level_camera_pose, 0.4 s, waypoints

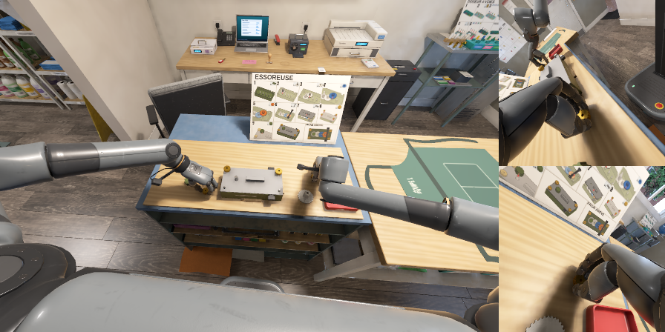R 268 610 407, 0 100 0, 38 0 92, 17, tips 17 30 124, 25 64 124, 6 63 125, -14 43 57. L -171 611 341, 0 100 -1, -99 0 13, 17, tips 17 -29 123, 25 -62 125, 6 -62 124, -14 -43 56. Base. Head 6 53. Camera 641, 0 80 60, 100 0 0
R567653352500600500538500592017t500500500i500500500m500500500r500500500 L457653335500600499401500513017t500500500i500500500m500500500r500500500 B500500500 E500500

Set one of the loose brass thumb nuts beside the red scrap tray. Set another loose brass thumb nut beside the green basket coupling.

R567653352500600500538500592016t500499500i500501500m500501500 L457653335500600500401500513016t500501500i500499500m500499500
